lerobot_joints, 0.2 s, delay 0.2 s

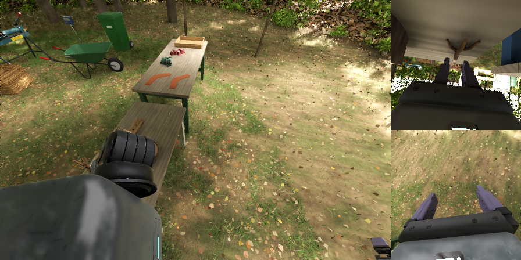R joints 39 7 -20 83 -27 -65 -132, 732 -100 1169, 75 16 -64, 10 -99 -13, 94. L joints -40 21 -83 50 -13 -49 -107, -517 261 777, -71 33 -62, -43 -90 0, 31. Torso joints 579. Base. Head 80 52. Camera 173 74 1705, 11 61 -79, 98 -18 0
{"right_j1.pos": 38.7, "right_j2.pos": 6.6, "right_j3.pos": -19.7, "right_j4.pos": 83.2, "right_j5.pos": -27.1, "right_j6.pos": -65.0, "right_j7.pos": -132.4, "right_grip.pos": 100, "left_j1.pos": -40.1, "left_j2.pos": 21.1, "left_j3.pos": -83.1, "left_j4.pos": 50.1, "left_j5.pos": -12.5, "left_j6.pos": -48.8, "left_j7.pos": -106.8, "left_grip.pos": 33, "t1.pos": 578.8, "forward.pos": 0.0, "left.pos": 0.0, "turn_left.pos": 0.0, "pan.pos": 79.9, "tilt.pos": 52.1}

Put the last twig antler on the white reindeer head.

{"right_j1.pos": 38.7, "right_j2.pos": 6.6, "right_j3.pos": -19.8, "right_j4.pos": 83.2, "right_j5.pos": -27.1, "right_j6.pos": -65.0, "right_j7.pos": -132.4, "right_grip.pos": 100, "left_j1.pos": -39.3, "left_j2.pos": 16.4, "left_j3.pos": -83.6, "left_j4.pos": 40.3, "left_j5.pos": -11.5, "left_j6.pos": -44.5, "left_j7.pos": -107.9, "left_grip.pos": 33, "t1.pos": 578.9, "forward.pos": -0.1, "left.pos": 0.0, "turn_left.pos": 0.0, "pan.pos": 79.9, "tilt.pos": 52.1}
